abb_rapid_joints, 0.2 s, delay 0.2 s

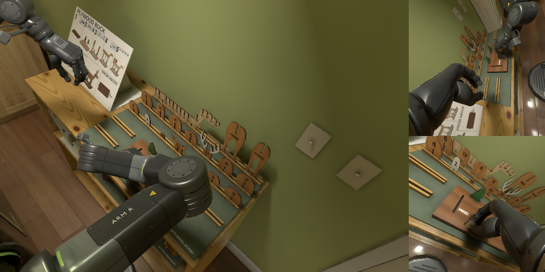R joints 91 6 -117 113 43 -82 122, 379 47 932, 3 2 -100, 100 -2 3, 2, tips 15 39 125, 25 55 126, 6 56 125, -10 42 58, -22 41 52. L joints 91 83 -73 115 111 -71 -22, 374 312 1153, 0 0 -100, -58 82 0, 14, tips 15 -32 124, 23 -61 126, 7 -62 126, -10 -40 66, -22 -39 60. Torso joints 377. Base. Camera 145 -382 1703, 54 36 -76, 68 -72 14
T_ROB_R: MoveAbsJ [90.8,5.6,-116.7,112.6,42.8,-81.6,121.7], vmax, fine, tool0;
T_ROB_R: g_MoveTo 2.0;
T_ROB_R: Set_thumb [15.3,38.6,124.8];
T_ROB_R: Set_index [24.9,55.1,126.3];
T_ROB_R: Set_middle [5.9,56.1,125.1];
T_ROB_R: Set_ring [-10.3,42.3,57.7];
T_ROB_R: Set_little [-21.9,40.8,52.2];
T_ROB_L: MoveAbsJ [90.6,82.6,-73.0,114.8,111.1,-71.3,-22.0], vmax, fine, tool0;
T_ROB_L: g_MoveTo 14.4;
T_ROB_L: Set_thumb [14.9,-31.9,124.3];
T_ROB_L: Set_index [23.5,-60.9,125.9];
T_ROB_L: Set_middle [6.6,-61.7,125.8];
T_ROB_L: Set_ring [-10.1,-40.2,65.9];
T_ROB_L: Set_little [-21.5,-38.7,59.8];
Set_torso [377.3];
Set_base [0.0,0.0,0.0];

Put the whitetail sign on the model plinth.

T_ROB_R: MoveAbsJ [88.3,6.9,-116.5,112.3,39.8,-81.0,121.7], vmax, fine, tool0;
T_ROB_R: g_MoveTo 0.0;
T_ROB_R: Set_thumb [17.0,47.1,122.5];
T_ROB_R: Set_index [23.2,50.4,124.0];
T_ROB_R: Set_middle [5.8,52.9,123.9];
T_ROB_R: Set_ring [-10.6,41.7,57.5];
T_ROB_R: Set_little [-21.4,40.8,52.8];
T_ROB_L: MoveAbsJ [90.5,82.7,-73.1,114.7,111.1,-71.3,-22.2], vmax, fine, tool0;
T_ROB_L: g_MoveTo 14.8;
T_ROB_L: Set_thumb [14.9,-31.1,124.4];
T_ROB_L: Set_ring [-10.2,-40.4,65.2];
T_ROB_L: Set_little [-20.9,-38.9,59.1];
Set_base [-0.1,-0.1,0.0];
